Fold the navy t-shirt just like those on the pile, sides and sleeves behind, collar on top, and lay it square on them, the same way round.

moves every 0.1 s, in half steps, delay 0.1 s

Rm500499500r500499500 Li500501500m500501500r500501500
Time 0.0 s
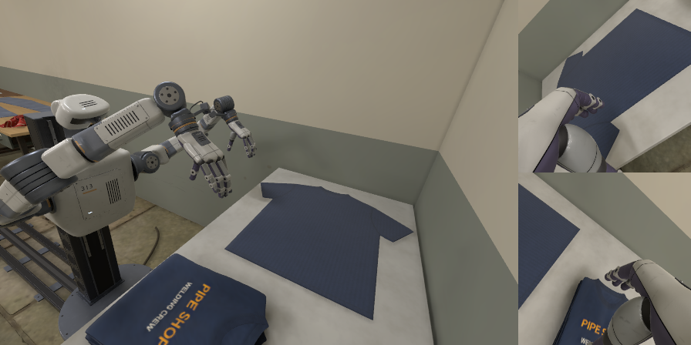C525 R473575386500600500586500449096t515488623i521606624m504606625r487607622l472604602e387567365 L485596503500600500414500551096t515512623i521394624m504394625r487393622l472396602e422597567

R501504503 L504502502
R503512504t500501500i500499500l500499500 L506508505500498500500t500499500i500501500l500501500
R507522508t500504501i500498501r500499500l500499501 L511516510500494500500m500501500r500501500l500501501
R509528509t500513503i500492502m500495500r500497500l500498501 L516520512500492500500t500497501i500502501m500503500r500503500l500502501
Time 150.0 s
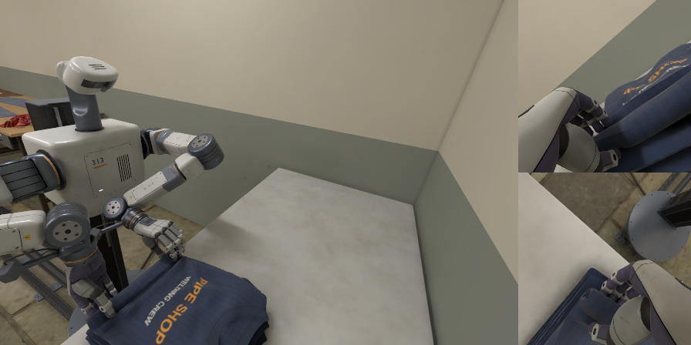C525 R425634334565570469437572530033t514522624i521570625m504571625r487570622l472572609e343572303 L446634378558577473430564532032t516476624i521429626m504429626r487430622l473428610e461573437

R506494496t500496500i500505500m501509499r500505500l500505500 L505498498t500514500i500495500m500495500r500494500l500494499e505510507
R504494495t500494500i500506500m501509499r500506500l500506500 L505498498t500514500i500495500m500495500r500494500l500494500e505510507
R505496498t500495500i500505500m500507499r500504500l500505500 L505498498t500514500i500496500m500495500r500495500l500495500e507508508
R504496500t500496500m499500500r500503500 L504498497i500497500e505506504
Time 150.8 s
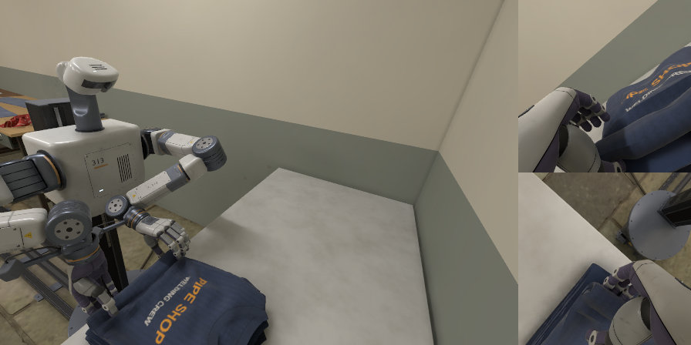C525 R426632334565570469437572530051t515515624i521579626m504582625r487580622l472582609e344572303 L447633377558577473430564532054t516490624i521421625m504420625r487420622l473418609e463576439

Lt499504501
Lt499503501
Lt499502501
Lt499502500
L500500500t499501500
R499500502 L502498501t499501500
L502496501t499501500
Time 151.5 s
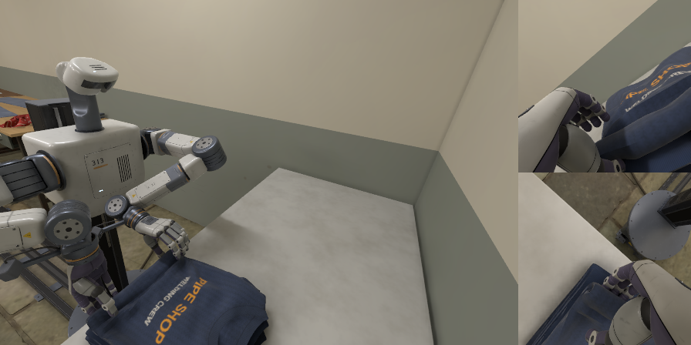C525 R426632334565570469437572530050t515514624i521579626m504579625r487580622l472582609e344572303 L447633377558577473430564532053t515489625i521421625m504420625r487420622l473418609e463576439

R496500503 L499496502t499500500
Lt499499500
hold
Lt499498499
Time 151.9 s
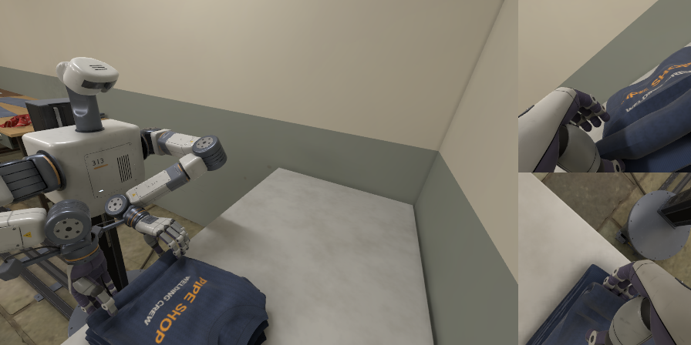C525 R426632334565570469437572530050t515514624i521579626m504579625r487580622l472582609e344572303 L447632377558577473430564532053t515489625i521421625m504420625r487420622l473418609e464575440

Lt500498499
hold
Lt501499500
B499500500
B498500500
B496500500
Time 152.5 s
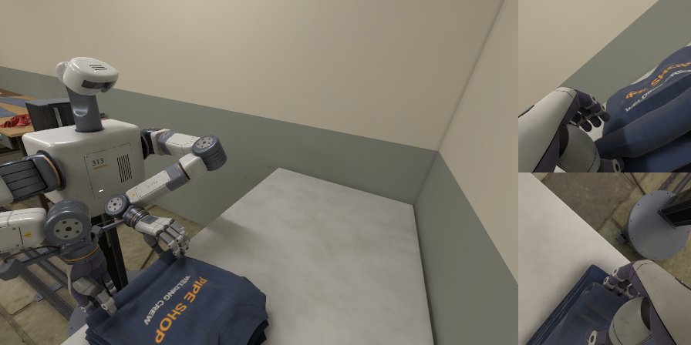C525 R425632334565570469437572530050t515514624i521579626m504579625r487580622l472582609e344572303 L447632377558577473430564532051t515486624i521421625m504420625r487420622l473418609e463575440

B495501500
Rm500501500 B494501500
B493500500
B492500500
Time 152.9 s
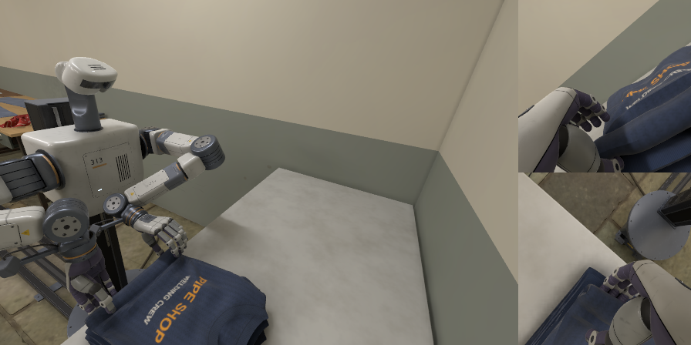C525 R424632335565570469437572530050t515514624i521579626m504579625r487580622l472582609e342572304 L445632378558577473430564532050t515486624i521421625m504420625r487420622l473418609e462575441

B490501500
B489501500
B488500500
B488500500
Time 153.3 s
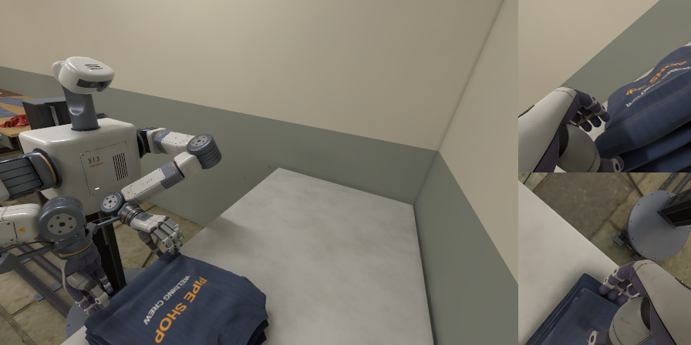C525 R420632337565570469437572530050t515514624i521579626m504580625r487580622l472582609e339572306 L441632381558577473430564532050t515486624i521421625m504420625r487420622l473418609e458575443

L499500497 B487501500
B486501500
B485501500
B484501500
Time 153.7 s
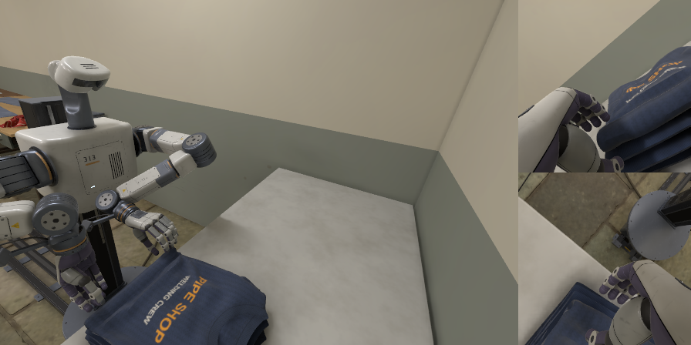C525 R415632340565570469437572530050t515514624i521579626m504580625r487580622l472582609e334572308 L437632383558577473430564532050t515486624i521421625m504420625r487420622l473418609e453575445

B484500500
B484500500
B483501500
B483501500
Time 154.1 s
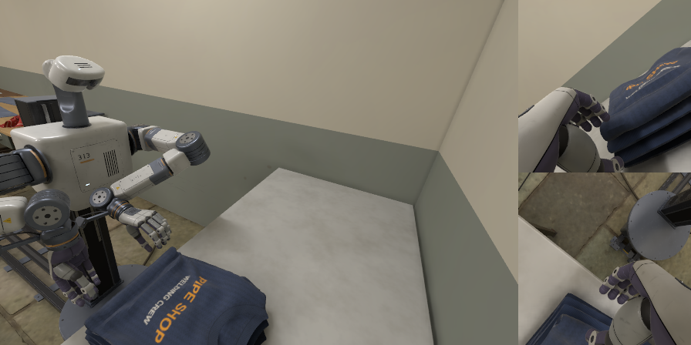C525 R410632342565570469437572530050t515514624i521579626m504580625r487580622l472582609e328572311 L431632386558577473430564532050t515486624i521421625m504420625r487420622l473418609e447575448

B482501500
B482501500
B482501500
B483501500
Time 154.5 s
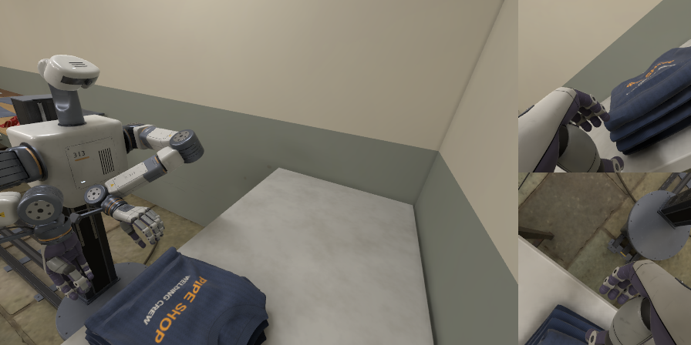C525 R402632347565570469437572530050t515514624i521579626m504580625r487580622l472582609e321572315 L424632390558577473430564532050t515486624i521421625m504420625r487420622l473418609e441575452

B483501500
B483501500
B483501500
B483501500
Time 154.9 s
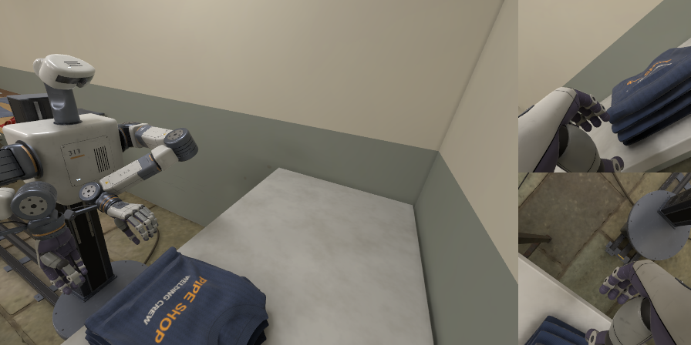C525 R396632350565570469437572530050t515514624i521579626m504580625r487580622l472582609e315572319 L418632393558577473430564532050t515486624i521421625m504420625r487420622l473418609e435575455

B484500500
B485500500
B486501500
B486501500
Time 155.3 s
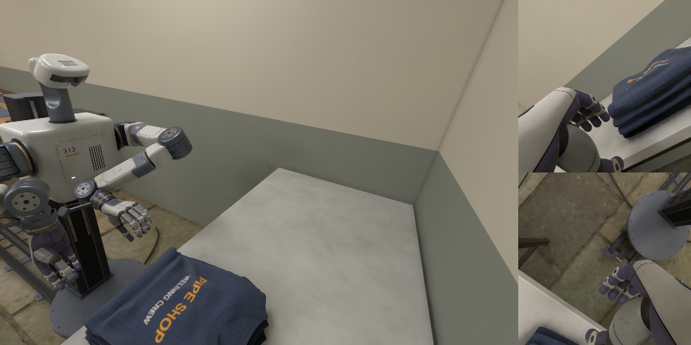C525 R391632353565570469437572530050t515514624i521579626m504580625r487580622l472582609e309572322 L412632396558577473430564532050t515486624i521421625m504420625r487420622l473418609e429575458

B487501500
B488501500
B489500500
B490500500
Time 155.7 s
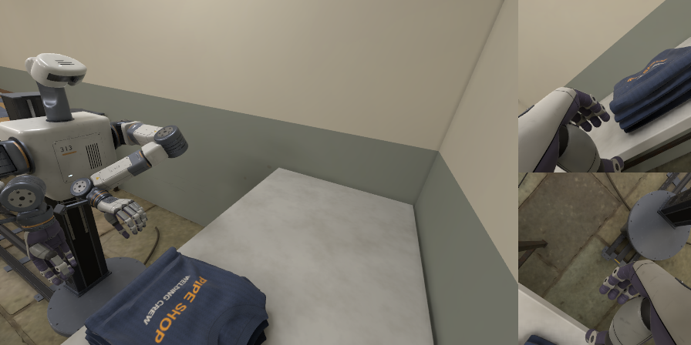C525 R386632356565570469437572530050t515514624i521579626m504580625r487580622l472582609e304572324 L407632399558577473430564532050t515486624i521421625m504420625r487420622l473418609e424575461

B491501500
B492501500
B493500500
B495500500
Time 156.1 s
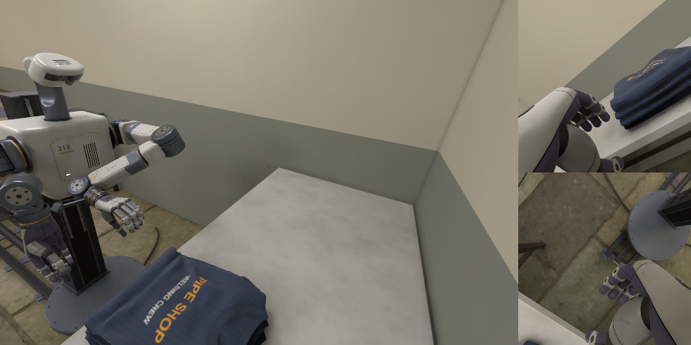C525 R382632358565570469437572530050t515514624i521579626m504580625r487580622l472582609e301572326 L404632401558577473430564532050t515486624i521421625m504420625r487420622l473418609e420575463

B496500500
B497500500
hold
hold
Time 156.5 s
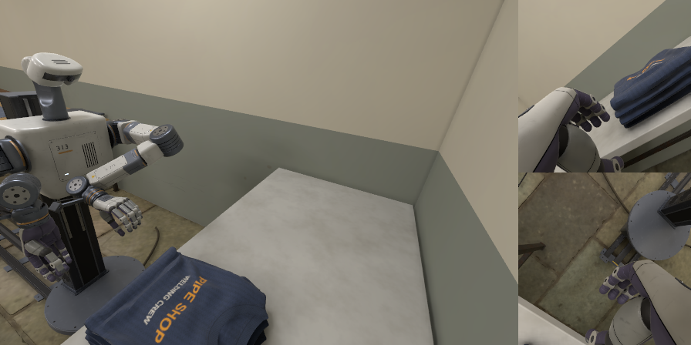C525 R381632358565570469437572530050t515514624i521579626m504580625r487580622l472582609e299572327 L402632401558577473430564532050t515486624i521421625m504420625r487420622l473418609e419575464

hold
Rt500495500i500505500m500504500r500505500l500505500 Lt500505500i500495500m500495500r500495500l500495500
Rt500483500i500517500m500516500r500517500l500514498 Lt500517500i500483500m500483500r500483500l500486497
Rt500474499i500523500m500526500r500523500l500520494 Lt500525499i500477500m500474500r501477500l500479493
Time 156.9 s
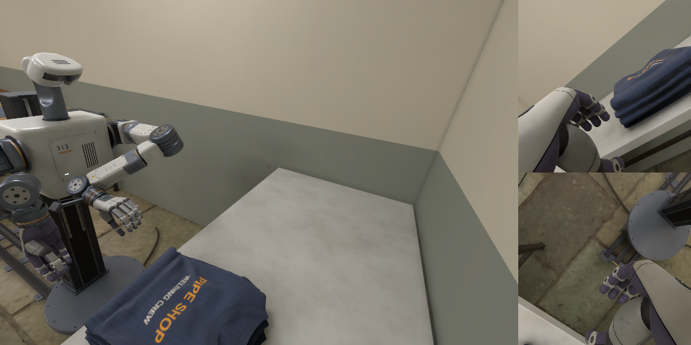C525 R381632358565570469437572530054t515512625i521582626m504582625r487582622l472585609e299572327 L402632401558577473430564532055t515488624i521418626m504418625r487418622l472415609e419575464

Rl500516494 Lt500521499
Ri500510498r500510499l500509495 Li500491498
Ri500504498r500506499 Li500496498r500494500
hold
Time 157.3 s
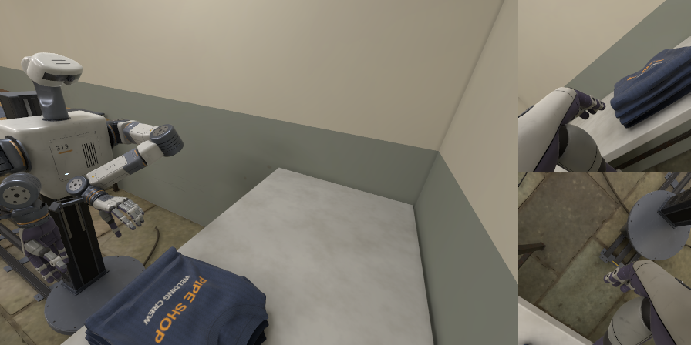C525 R381632358565570469437572530096t515488623i521602626m504606625r487604622l472602604e299572327 L402632401558577473430564532096t515512623i521399626m504394625r488397622l472396602e419575464

hold
hold
hold
hold
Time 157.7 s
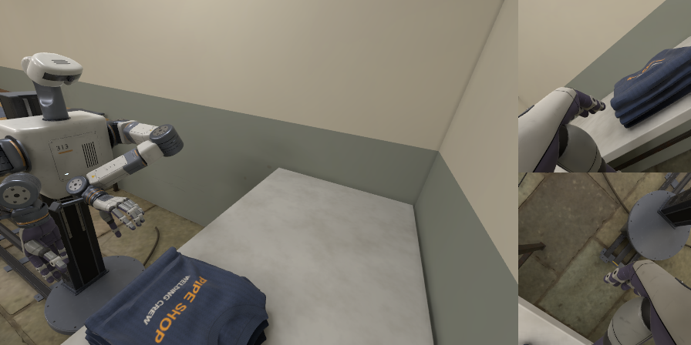C525 R381632358565570469437572530096t515488623i521601626m504606625r487607621l473601604e299572327 L402632401558577473430564532096t515512623i521399626m504394625r488393622l472396602e419575464

hold
hold
hold
hold
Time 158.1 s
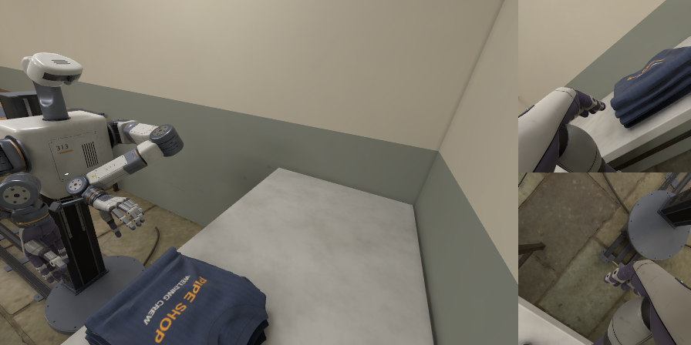C525 R381632358565570469437572530096t515488623i521601626m504606625r487607621l473601604e299572327 L402632401558577473430564532096t515512623i521399626m504394625r488393622l472396602e419575464

done
